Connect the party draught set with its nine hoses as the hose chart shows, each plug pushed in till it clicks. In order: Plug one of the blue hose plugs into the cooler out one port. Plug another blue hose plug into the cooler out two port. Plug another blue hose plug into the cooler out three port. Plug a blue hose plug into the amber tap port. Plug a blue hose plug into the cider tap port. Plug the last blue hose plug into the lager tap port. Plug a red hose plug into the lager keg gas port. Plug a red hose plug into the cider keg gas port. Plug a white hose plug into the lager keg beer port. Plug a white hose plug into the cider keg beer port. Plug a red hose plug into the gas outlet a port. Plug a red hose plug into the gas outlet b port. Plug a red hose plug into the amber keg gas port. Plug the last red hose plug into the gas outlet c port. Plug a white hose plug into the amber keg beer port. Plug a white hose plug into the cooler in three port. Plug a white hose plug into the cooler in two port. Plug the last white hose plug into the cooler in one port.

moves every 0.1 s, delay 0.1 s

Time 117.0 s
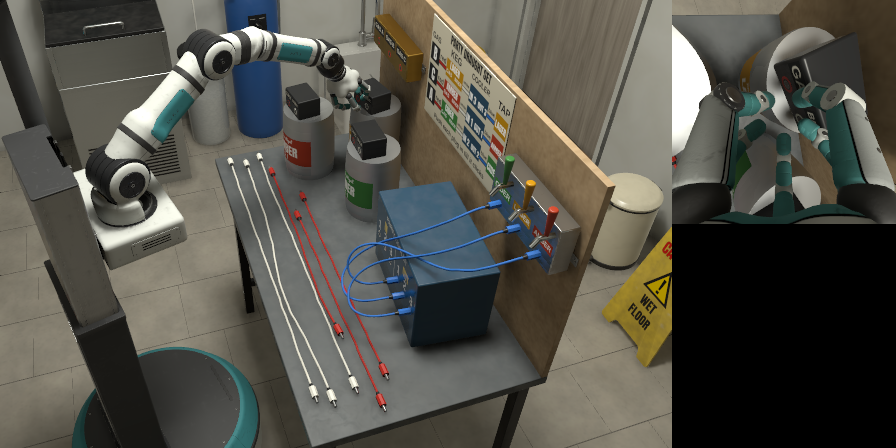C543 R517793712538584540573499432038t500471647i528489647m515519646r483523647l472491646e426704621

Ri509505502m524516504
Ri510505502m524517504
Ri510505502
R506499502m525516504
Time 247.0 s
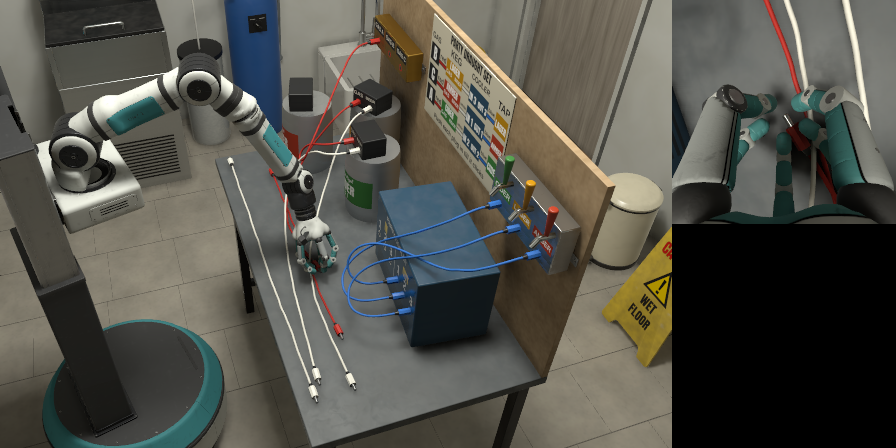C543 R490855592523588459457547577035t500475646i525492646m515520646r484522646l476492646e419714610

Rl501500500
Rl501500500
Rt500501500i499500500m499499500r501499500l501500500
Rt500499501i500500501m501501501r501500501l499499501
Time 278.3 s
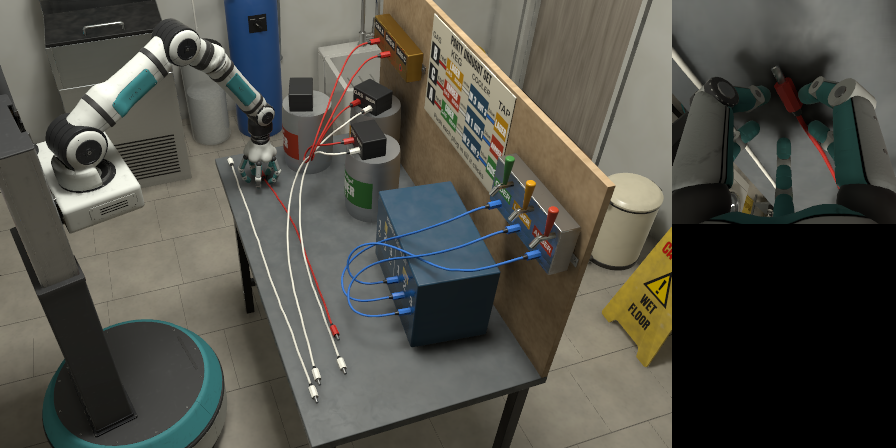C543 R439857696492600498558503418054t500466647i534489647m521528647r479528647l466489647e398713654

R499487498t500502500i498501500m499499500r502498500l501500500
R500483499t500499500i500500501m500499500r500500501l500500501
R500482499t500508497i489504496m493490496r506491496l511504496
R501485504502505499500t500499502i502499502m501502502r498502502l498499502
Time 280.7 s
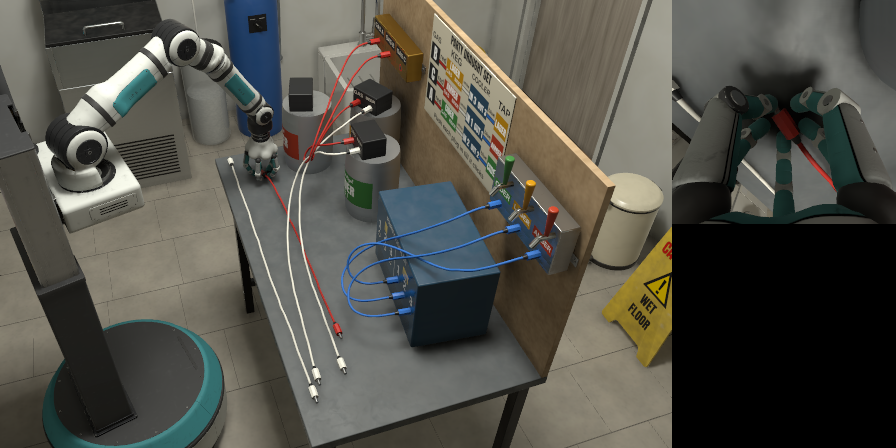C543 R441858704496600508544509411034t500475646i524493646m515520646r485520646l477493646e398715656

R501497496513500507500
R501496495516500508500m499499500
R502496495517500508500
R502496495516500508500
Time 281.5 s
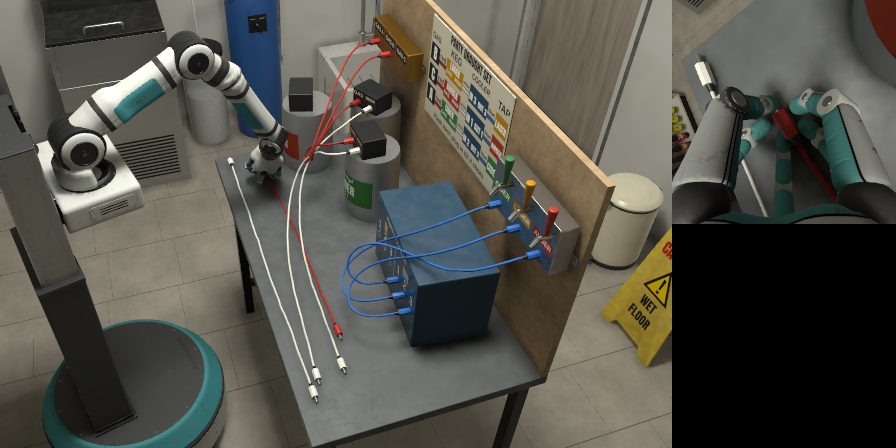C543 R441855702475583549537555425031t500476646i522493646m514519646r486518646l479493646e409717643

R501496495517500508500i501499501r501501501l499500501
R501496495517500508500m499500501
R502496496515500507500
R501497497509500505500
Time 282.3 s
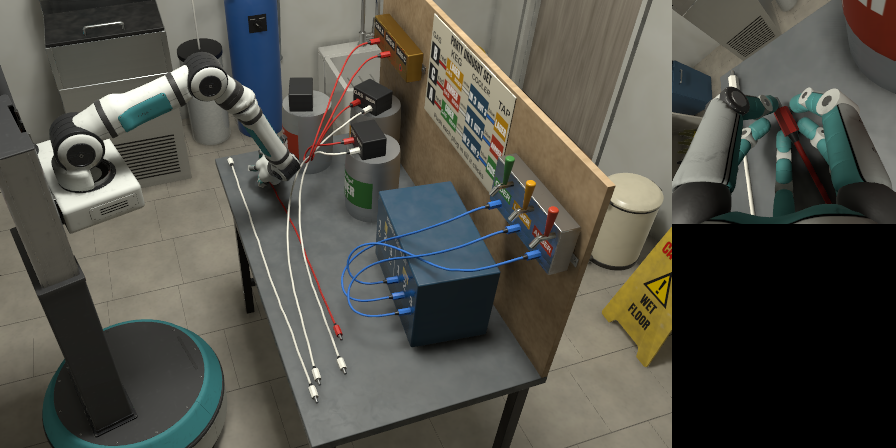C543 R442853701465560572527580446032t500476646i523493647m514519647r486520647l478493647e418727635

hold
hold
hold
Ri499501500m499499500l501500500
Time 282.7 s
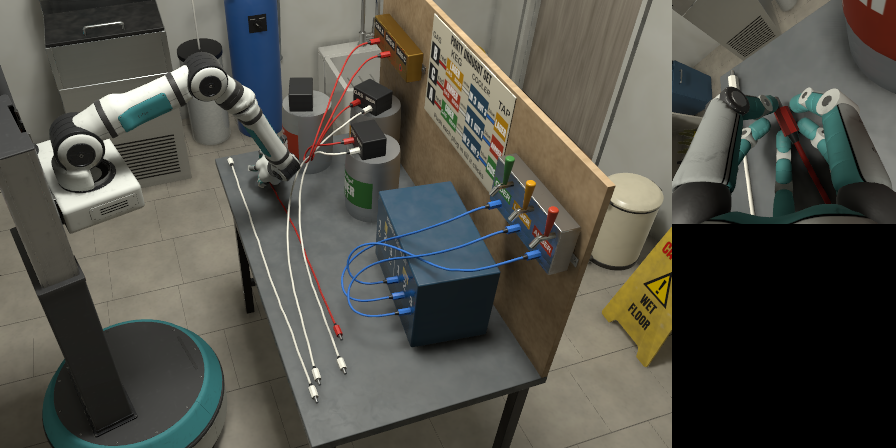C543 R442853701465560572527580446031t500476646i523493647m514519647r486519647l478493647e418727635

Rt500504498i493502497m495494497r504494497l507502497
R499498499t500510495i485505492m491488492r509488492l515505492
Rt500515492i479507487m487482487r513482487l521507487
Rt500510495i486505492m490487491r511487491l514505492
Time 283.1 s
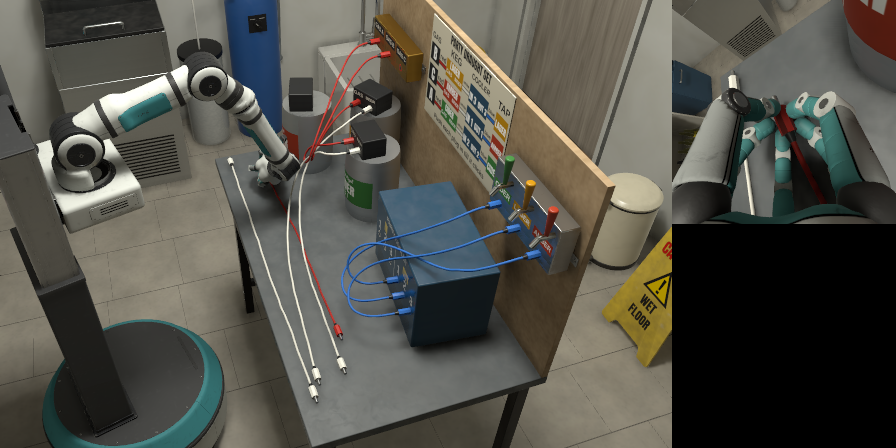C543 R442853701465560572527580446020t500482644i514495643m512513644r488513644l486495643e418727635

Rm490491493r510491494l510504494
Rt500506497m490492494
R500497499i490503494r509492494
R500495499t500512493i482506488m485485487r515485487l518506488
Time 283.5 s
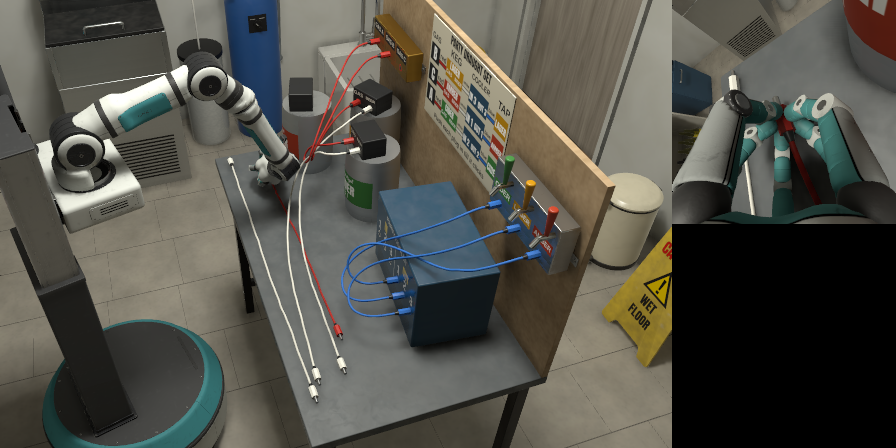C543 R442853701465560572527580446017t500483643i514495643m511512643r489512643l486495643e417727635

R500494499t500515491i478507484m483482483r517482483l522507484
R499487499498503500500t500520486i472509476m479476475r521477475l528510476
R497477499494507500500t500521485i471510474m478476474r522476474l529510474
R492472499490511501500i471510474m478476474l529510474
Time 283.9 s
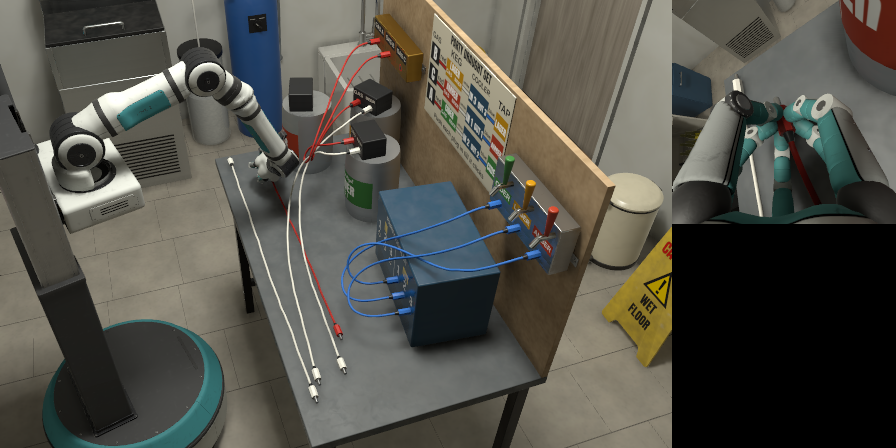C543 R442848701467562571525578443014t500485642i513496642m511511643r489511642l487496642e416723635

R485473498486514502500
R479478497485516502500
R474482497485516501500r522476474l529509475
R472486496485516501500m477476474
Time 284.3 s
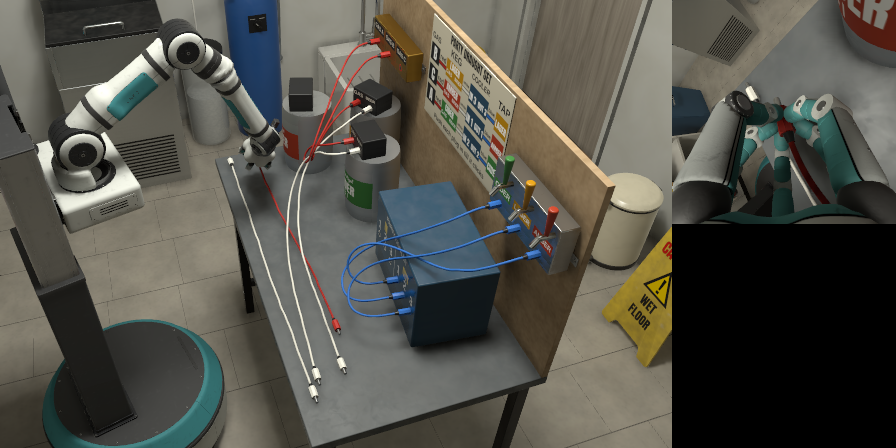C543 R435839700480575563508566425014t500486642i513496642m511511643r489511642l487496642e406705636

R471488495485516500500
R469490496485517498500
R468490497486517497500
R469488499486516491500i470509474m477477474r523477474
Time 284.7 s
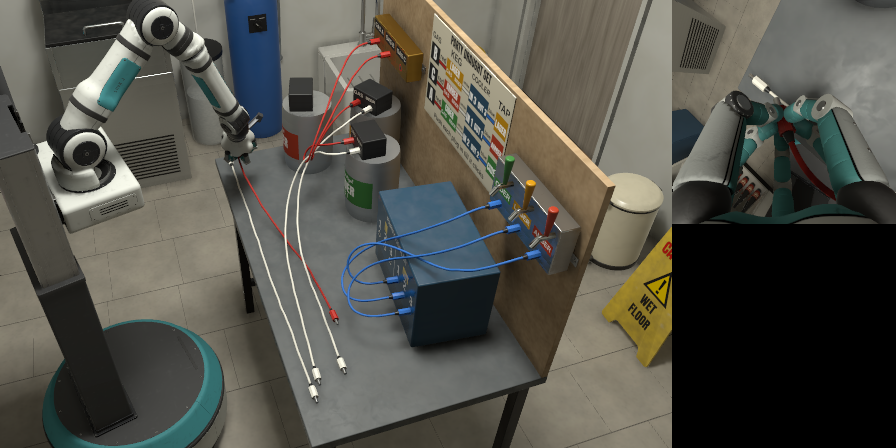C543 R423834698496588548488547413014t500486642i513496642m511511643r489511642l487496642e391690638

R472485503485514482500
R478482509486513476500
R488480515490513473500
R498480518495514475500
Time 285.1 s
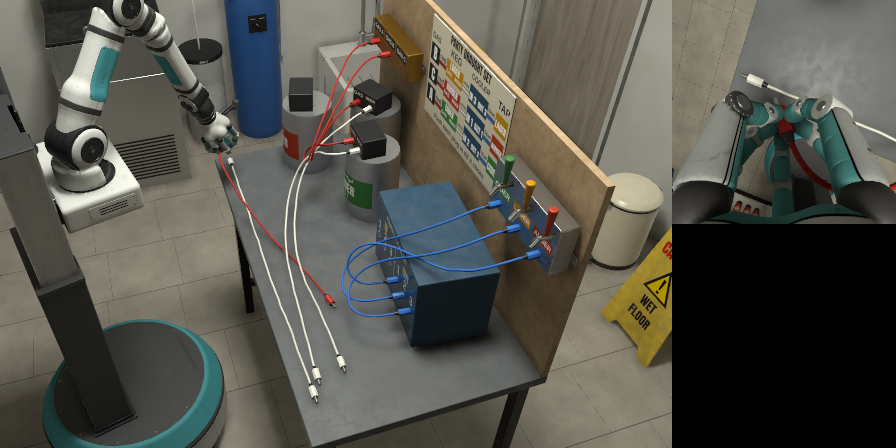C543 R413827701530592527479534408014t500486642i513496642m511511643r489511642l487496642e371681642

R505480519501516481500
R510481519506517486500
R513483519508517488500
R514484518509517488500t500519486m476477474r524478474
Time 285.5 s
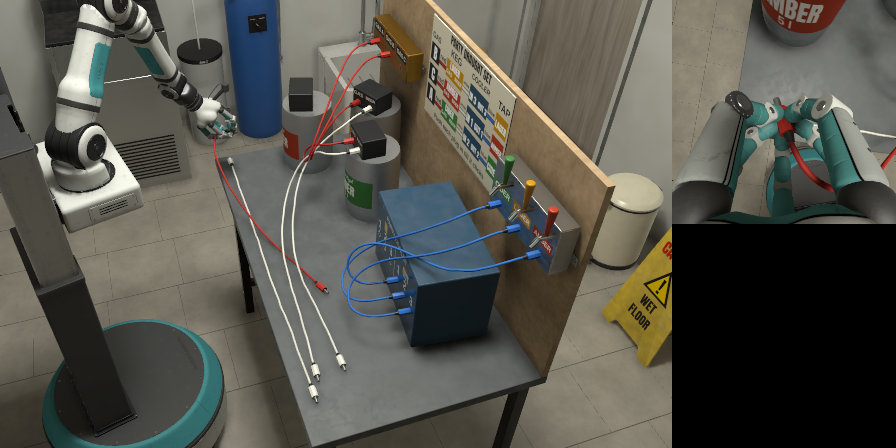C543 R417819709558579518467544416014t500486642i513496642m511511643r489511642l487496642e361681649

R515484519509517488500
R516484519510517489500
R517484519511516489500
R518483518511516489500
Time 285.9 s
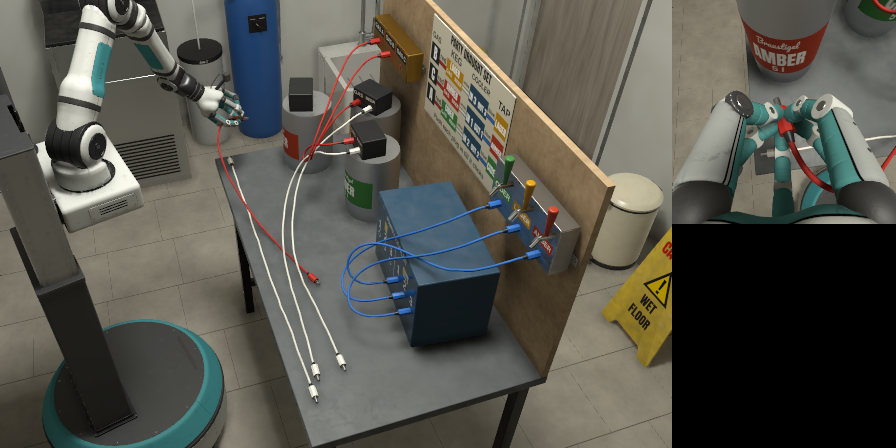C543 R425812717575566511456561434014t500486642i513496642m510511643r489511642l487496642e359685655

R519483519512516489500
R522483520513515490500
R525483519513515490500
R528484518513515490500t500519487i470510473m475478474r525478474l530509474
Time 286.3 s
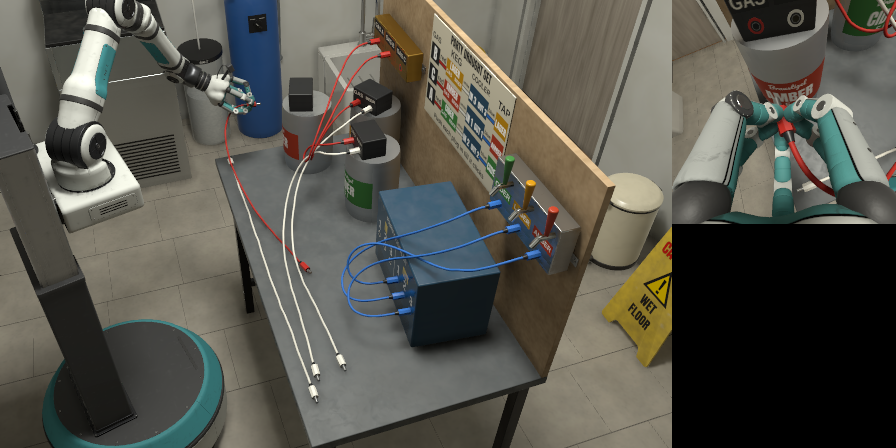C543 R434804726585552503454578458014t500486642i513496642m510511643r489511642l487496642e360692662

R530486516513513491500
R530489511511511493500
R527494504507509495500
R519497500504506497500
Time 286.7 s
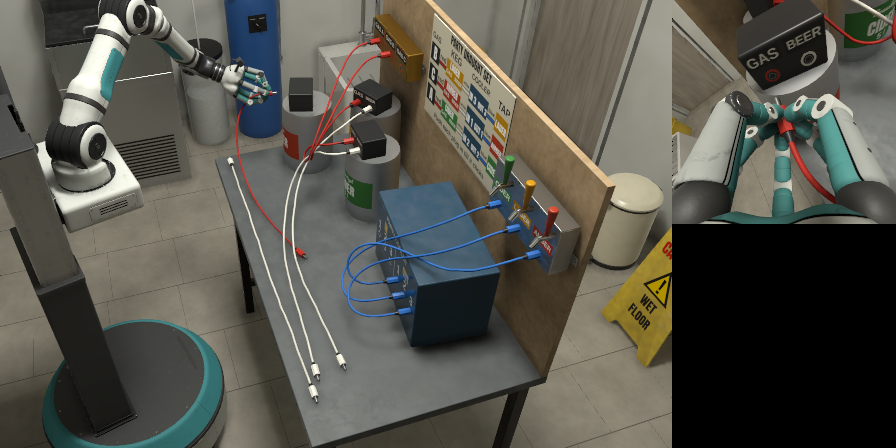C543 R448799732591542493458589481014t500486642i513496642m510511643r489511642l487496642e365700668

R508498499
hold
hold
hold
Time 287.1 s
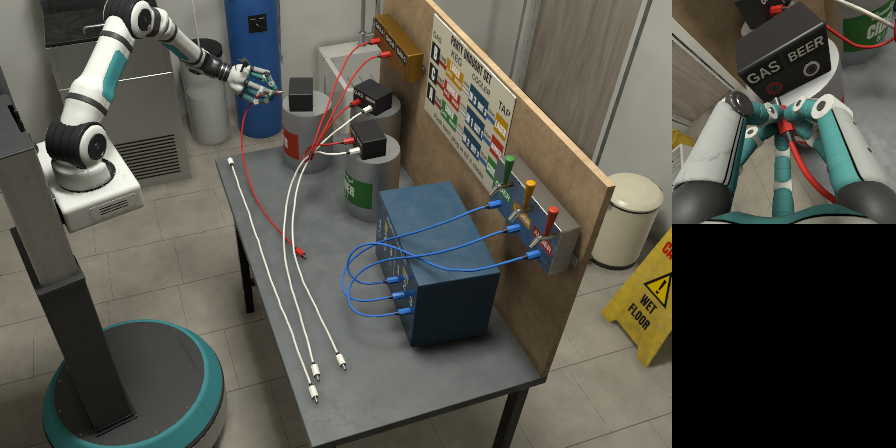C543 R451799732591540491459590484014t500486642i513496642m510511643r489511642l487496642e367703669

R500499499
R502499499500500501500
R505498498500500505500t500518487i470509472m474478473r526478473
R507498498500500507500
R508497498501500508500
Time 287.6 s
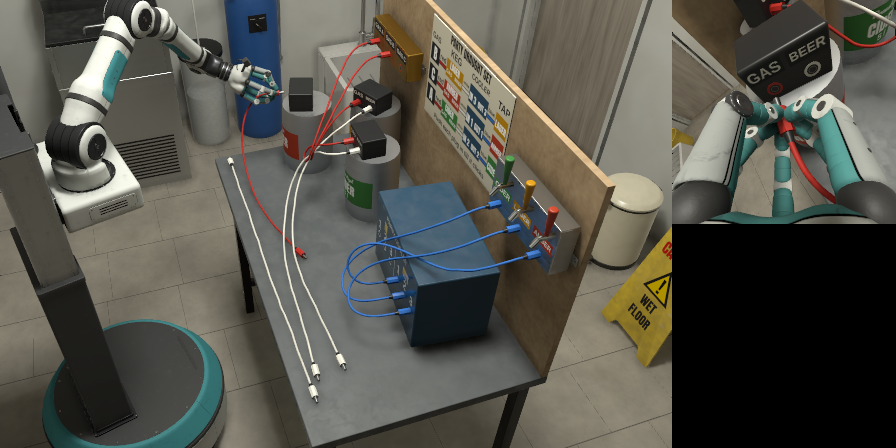C543 R452799732590543491456588484014t500486642i513496642m510511643r489511642l487496642e368702668

R507498498501500506500
R506498498
R506499499500500501500
R507499499
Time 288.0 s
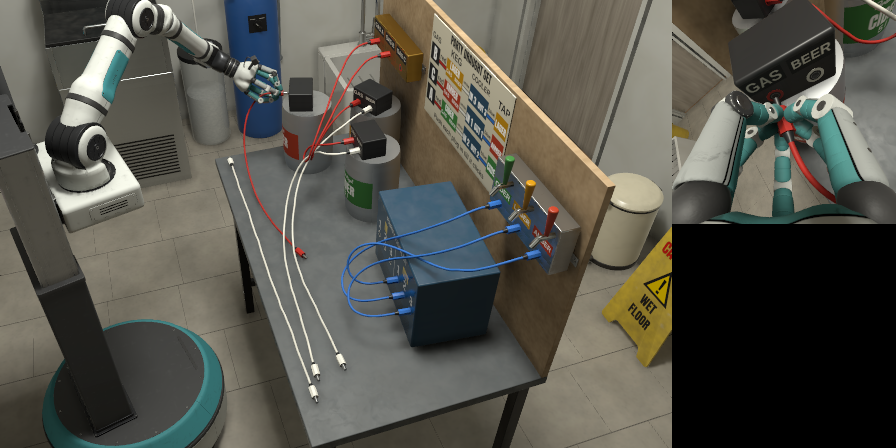C543 R456799732586550491449585485014t500486642i513496642m510511643r489511642l487496642e370701666

R508499498
R511499499
R514499499
R515500499t500517489m474478473r527478473
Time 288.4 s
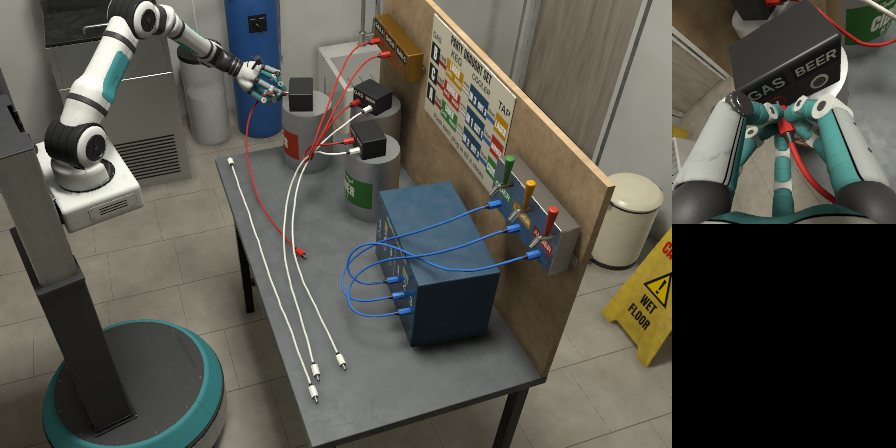C543 R458799732586551491449584485014t500486642i513496642m510512643r489511642l487496642e371702666

R514500499
Rt500519486i471508476m480474474r521474474l529509475
R507500496
R502500496
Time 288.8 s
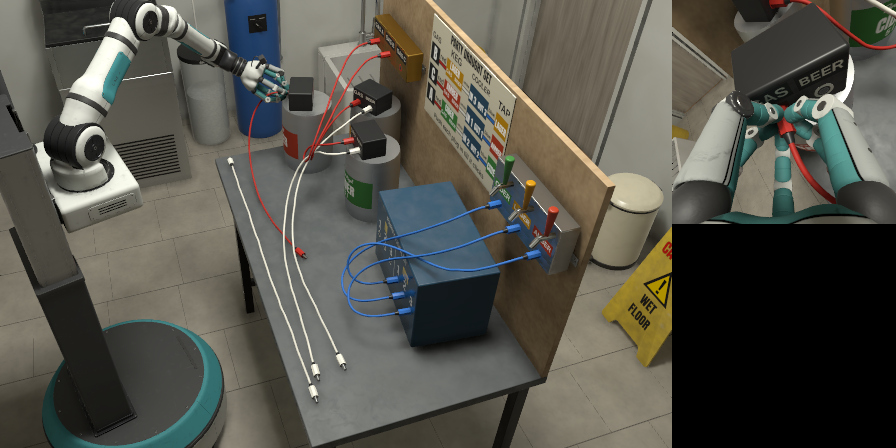C543 R461799733586551492449584485014t500486642i513497641m510512643r489512643l487496642e373703666

R499499496
R498499496
R498499496
hold
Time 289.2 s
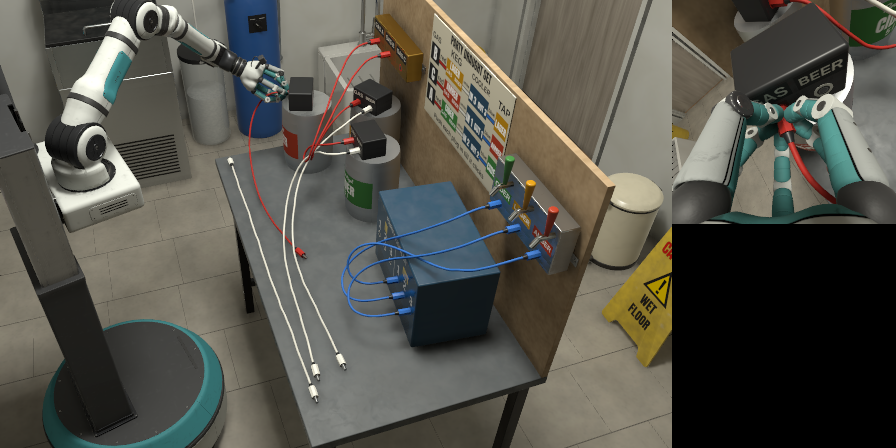C543 R461799733586551492449585485014t500486642i512496642m510511643r489511642l487496642e372702666

hold
Rt500510494i484505489m488486489r512486489l517505489
R500499496t500501500i499500500m500499500r500499500l501500500
R498499496t500499500i501500500m500501500r500501500l499500500
R496499496
R493500496t500500499m500500499r501500499
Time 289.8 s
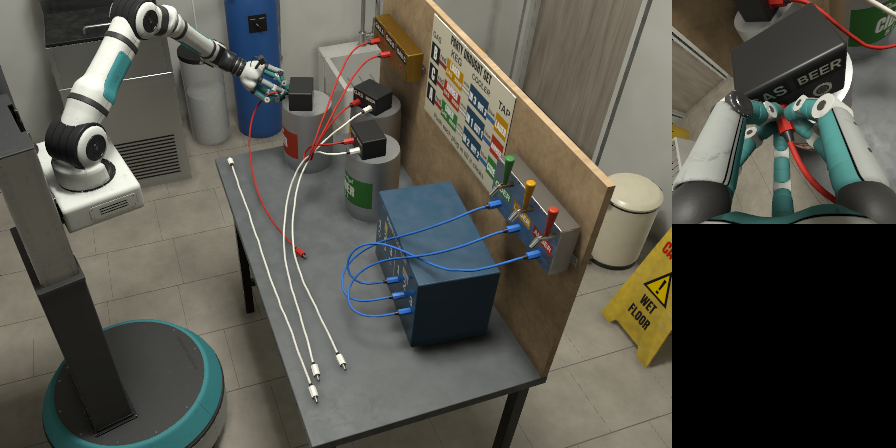C543 R460799733586551492449585485018t500484643i514495643m511512644r487512644l485495643e372702666

R488499497t500500499i501500500m500501500r501500499l501500499
R483498498t500496499i505498500m503504500r499503499l498500498
R480495498t500491502i509497503m504507502r498508501l493498501
R477488500t500490503i510496503m505508502r497509502l490497502
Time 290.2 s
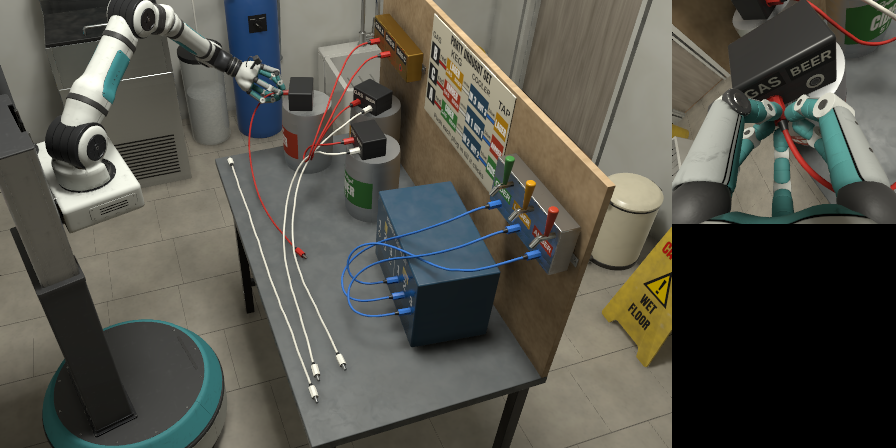C543 R456799732586550491449585485020t500483642i515495642m512513643r487513643l483494643e370701666

R473482501498499500500t500493504i509497504m503507503r497507503
R470481498492490499500t500496502i506498502m502505502r498504502l495498502
R469484494484480499500i504499502
R472490489479475499500m501502501r499502501
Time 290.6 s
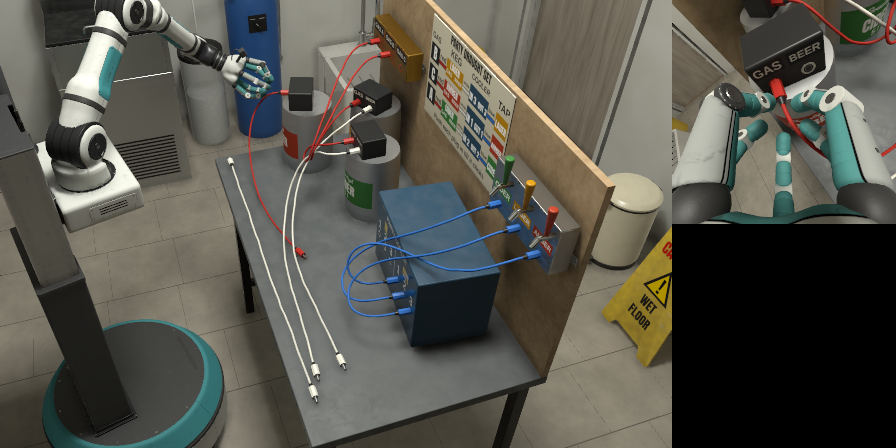C543 R444793733587550494451584477038t500473646i525492646m516521646r484522646l474492645e363694663

R476498485476473499500l499500501
R483505480474472499500t500499501
R490509476473472499500
R496512474473473498500
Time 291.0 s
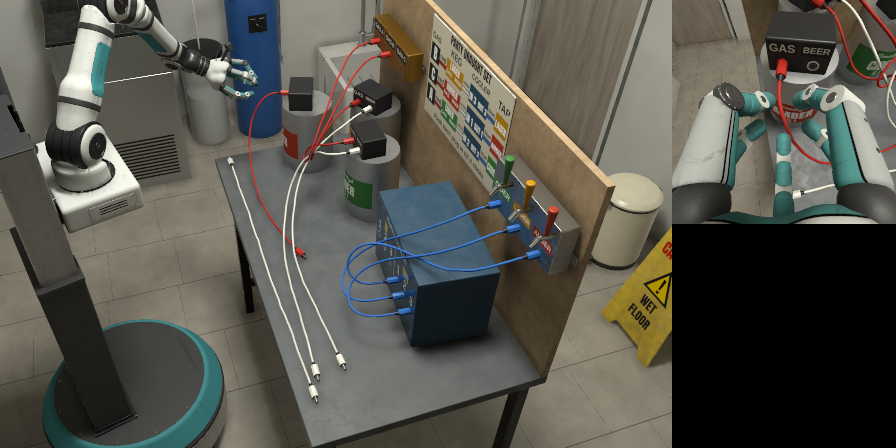C543 R434791728586550512471568433041t500472646i527491647m517523647r483523646l472491646e358685655

R499513473473473498500
R501513473473473498500
R502512474473473498500
R502512475474472498500
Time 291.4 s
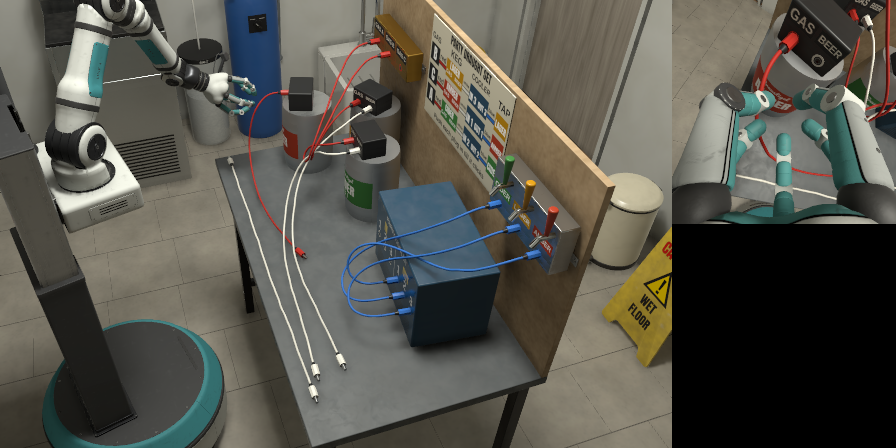C543 R433797717580555525507533406042t500471647i527491647m517523647r483523646l472491647e360679647

R503512475474472497500
R504512474475472497500
R505513475475471497500
R505512475475471496500
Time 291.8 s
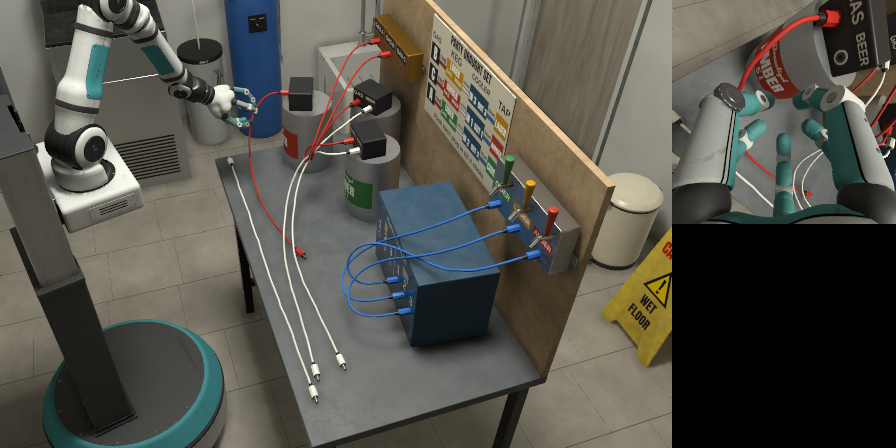C543 R434804707569564533548494412042t500471647i527491647m517523647r483523647l472491647e363676640

R505513475476471496500
R505512476477470497500
R505512476477470498500
R506511478478470501500
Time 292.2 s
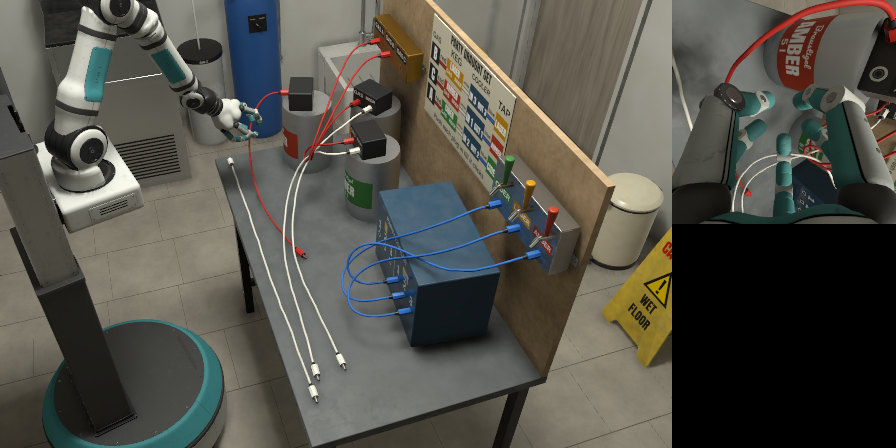C543 R436810696557574537579464450042t500471647i527491647m517523647r483523647l472491647e368675634

R506511480479471506500
R506511479479470510500
R507512478477467511500
R507514477477465510500
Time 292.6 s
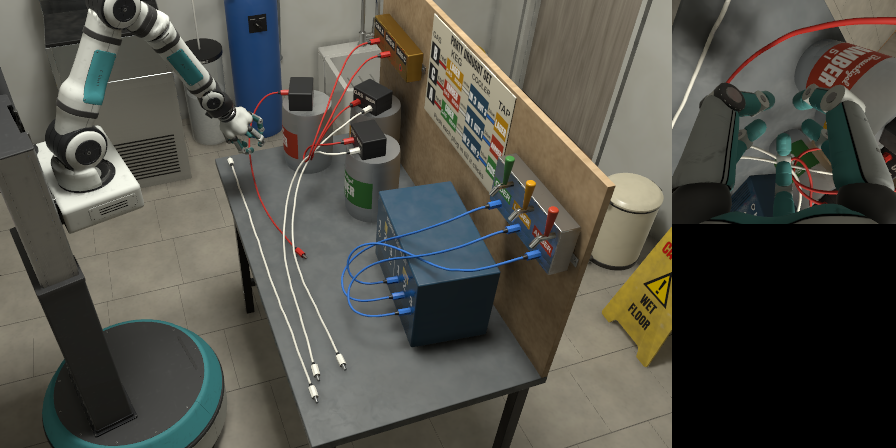C543 R437816687535589531593462504042t500471647i527491647m517523647r483523647l472491647e373676630

R505514478480466505500
R504513481483467501500
R503513481484467500500
R504515482484467500500
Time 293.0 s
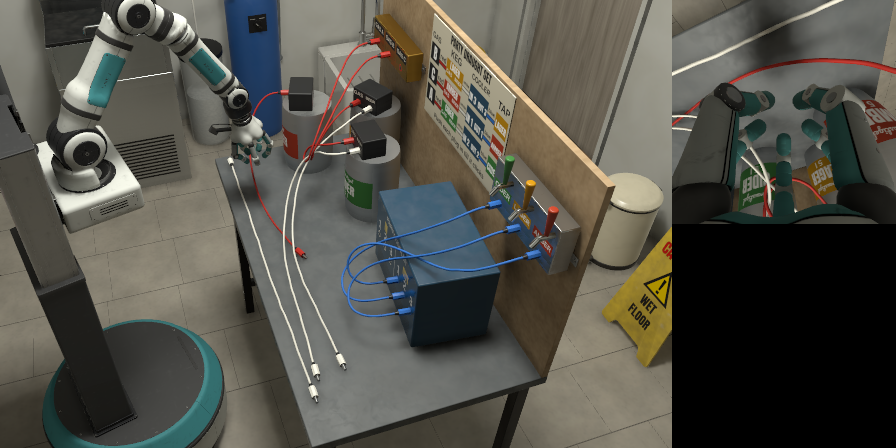C543 R439822678514598514578480559042t500471647i527491647m517523647r483523647l472491647e381680631

R504516483484467501500
R503517483484468502500
R503518484484468503500
R503520486483468504500
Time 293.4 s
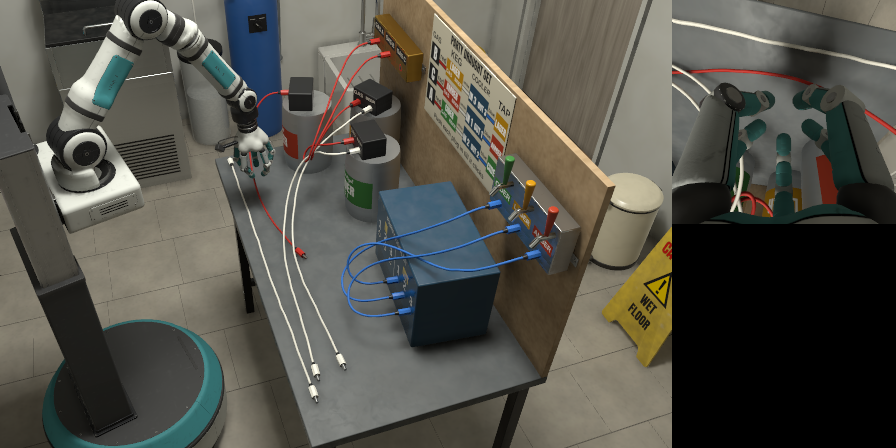C543 R441830670510599496538500592042t500471647i527491647m517523647r483523647l472491647e386685635

R502522489483468505500
R501523493484470505500
R500523497486472505500
R499518499489479504500
